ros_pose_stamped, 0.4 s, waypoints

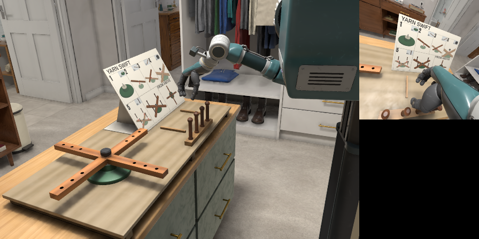R 408 -385 207, 15 20 -97, 79 -62 0, 42, tips 15 19 124, 24 75 125, 6 75 125, -10 40 66, -22 39 60. Base. Camera 169 756 619, 22 -89 -40, -98 -22 -4
pose: {position: {x: 0.4080, y: -0.3852, z: 0.2067}, orientation: {x: -0.891, y: -0.435, z: -0.115, w: 0.058}}
gripper: {position: 0.0415}
thumb: {thumb_x: 0.0151, thumb_y: 0.0187, thumb_z: 0.1243}
index: {index_x: 0.0235, index_y: 0.0751, index_z: 0.1252}
middle: {middle_x: 0.0061, middle_y: 0.0754, middle_z: 0.1250}
ring: {ring_x: -0.0099, ring_y: 0.0400, ring_z: 0.0660}
little: {little_x: -0.0216, little_y: 0.0391, little_z: 0.0599}
base: {forward: 0.0000, left: 0.0000, turn_left: 0.000}

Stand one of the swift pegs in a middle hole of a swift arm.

pose: {position: {x: 0.3403, y: -0.4817, z: 0.1905}, orientation: {x: -0.884, y: -0.434, z: -0.155, w: 0.075}}
gripper: {position: 0.0417}
thumb: {thumb_x: 0.0153, thumb_y: 0.0185, thumb_z: 0.1243}
index: {index_x: 0.0234, index_y: 0.0749, index_z: 0.1251}
middle: {middle_x: 0.0060, middle_y: 0.0753, middle_z: 0.1249}
ring: {ring_x: -0.0103, ring_y: 0.0399, ring_z: 0.0654}
little: {little_x: -0.0214, little_y: 0.0391, little_z: 0.0599}
